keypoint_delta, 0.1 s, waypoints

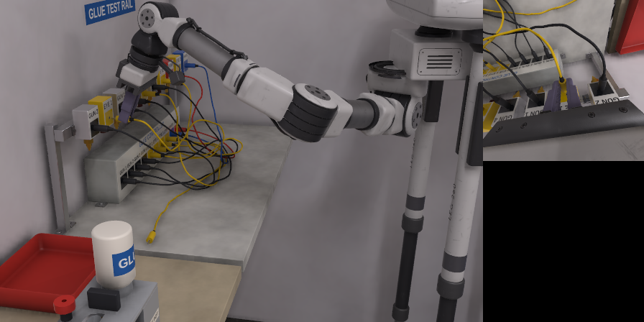R -252 351 1199, -38 92 8, -20 0 -98, 13. Base. Camera 573, 0 36 93, 100 1 0

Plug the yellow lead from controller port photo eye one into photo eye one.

R480502505489497488495496513 B500500500
